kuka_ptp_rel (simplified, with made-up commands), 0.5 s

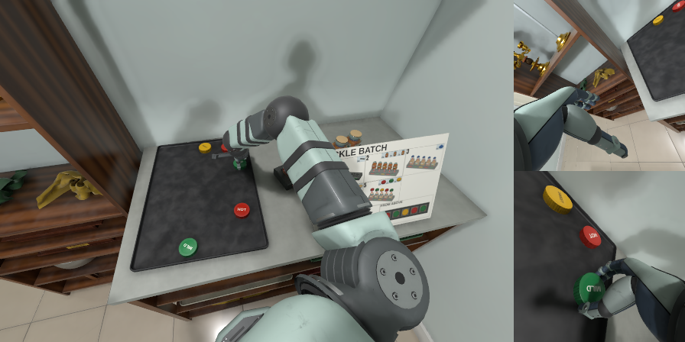R joints 110 21 18 74 36 3 10, 619 -362 23, 0 1 -100, 74 -67 -1, 49, tips 13 7 105, 20 69 105, 5 68 105, -9 34 53. L joints 170 54 55 138 73 -17 -11, 379 228 321, 0 0 -100, -100 0 0, 81, tips 13 10 103, 18 -89 104, 3 -89 105, -11 -90 102. Torso joints 709. Base. Head -39 49. Camera 115 -49 639, 51 -41 -75, -63 -78 0

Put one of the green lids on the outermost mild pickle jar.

R: PTP_REL {A1 9.65, A2 7.21, A3 -2.72, A4 7.80, A5 -3.98, A6 0.55, A7 -10.95}
R: GRIP(34.4)
R: SET_thumb({thumb_x 0.0, thumb_y 1.3, thumb_z 0.2})
R: SET_index({index_x -0.1, index_y -1.2, index_z 0.1})
R: SET_middle({middle_x 0.0, middle_y -1.1, middle_z -0.1})
R: SET_ring({ring_x 0.0, ring_y 0.1, ring_z -2.3})
L: PTP_REL {A1 -0.03, A2 -0.07, A3 0.05, A4 0.18, A5 -0.06, A6 0.06, A7 0.23}
